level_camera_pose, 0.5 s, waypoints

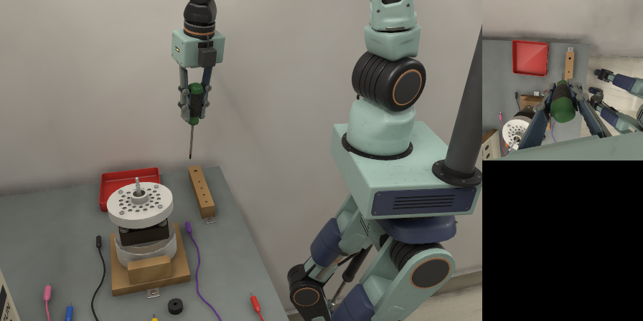R -110 403 914, -13 99 10, 83 5 55, 26. Base. Camera 642, 0 51 86, 100 0 0
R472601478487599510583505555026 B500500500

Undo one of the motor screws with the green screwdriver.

R461583444497600503600503508000
